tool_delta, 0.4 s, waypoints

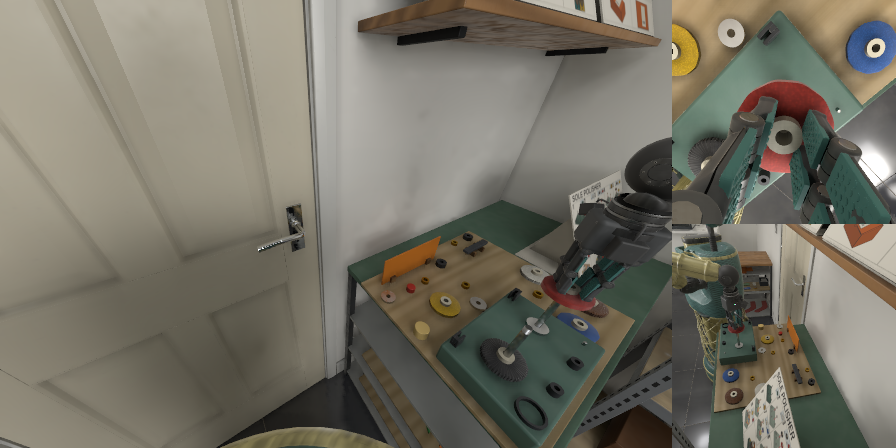R 467 338 300, 0 100 1, 87 0 -50, 23. Camera 561, 0 56 83, 100 0 0

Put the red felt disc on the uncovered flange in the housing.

R500501529501500456477
